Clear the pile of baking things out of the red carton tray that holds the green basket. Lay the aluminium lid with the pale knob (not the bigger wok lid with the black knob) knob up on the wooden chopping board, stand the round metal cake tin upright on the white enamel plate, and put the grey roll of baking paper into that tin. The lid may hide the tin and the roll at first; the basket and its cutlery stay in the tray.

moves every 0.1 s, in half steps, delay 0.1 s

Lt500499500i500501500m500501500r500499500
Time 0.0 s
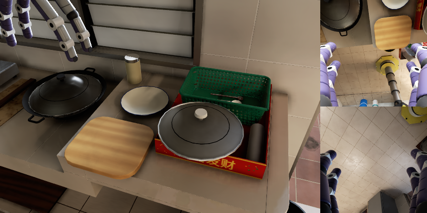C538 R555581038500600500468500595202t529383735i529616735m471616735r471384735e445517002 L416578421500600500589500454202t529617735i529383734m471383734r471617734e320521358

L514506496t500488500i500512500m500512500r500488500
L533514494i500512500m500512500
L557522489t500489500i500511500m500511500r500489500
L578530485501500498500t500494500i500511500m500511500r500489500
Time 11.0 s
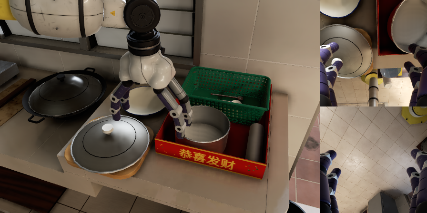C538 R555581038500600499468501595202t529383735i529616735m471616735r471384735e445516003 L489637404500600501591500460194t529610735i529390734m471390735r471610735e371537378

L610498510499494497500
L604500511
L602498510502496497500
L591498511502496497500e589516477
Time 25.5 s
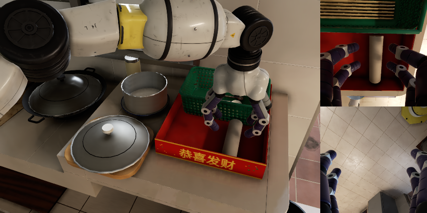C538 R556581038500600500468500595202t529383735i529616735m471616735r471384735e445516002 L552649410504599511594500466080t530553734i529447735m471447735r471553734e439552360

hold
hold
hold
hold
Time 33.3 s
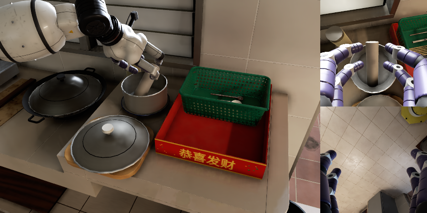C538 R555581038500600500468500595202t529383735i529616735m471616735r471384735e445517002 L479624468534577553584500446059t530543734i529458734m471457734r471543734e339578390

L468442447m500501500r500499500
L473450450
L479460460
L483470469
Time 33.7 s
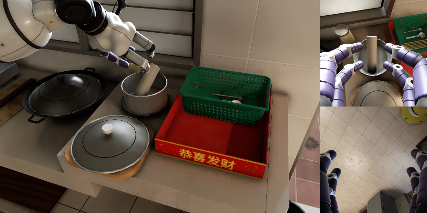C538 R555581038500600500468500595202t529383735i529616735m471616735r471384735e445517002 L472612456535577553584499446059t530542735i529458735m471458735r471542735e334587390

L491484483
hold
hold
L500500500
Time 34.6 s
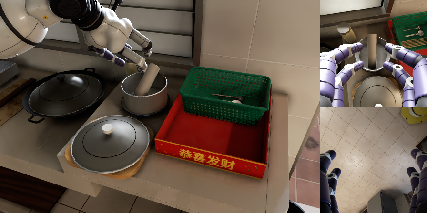C538 R555581038500600500468500595202t529383735i529616735m471616735r471384735e445516002 L471609453534578553584500446059t530542735i529458735m471458735r471542735e334586390

hold
hold
hold
hold
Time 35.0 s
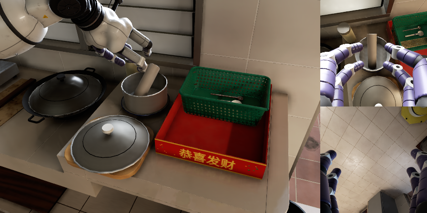C538 R555581038500600500468500595202t529383735i529616735m471616735r471384735e445516002 L471609453534578553584500446059t530542735i529458735m471458735r471542735e334586390

hold
hold
hold
hold
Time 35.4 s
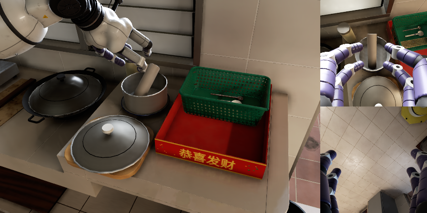C538 R555581038500600500468500595202t529383735i529616735m471616735r471384735e445516002 L471609453534578553584500446059t530542735i529458735m471458735r471542735e334586390

done
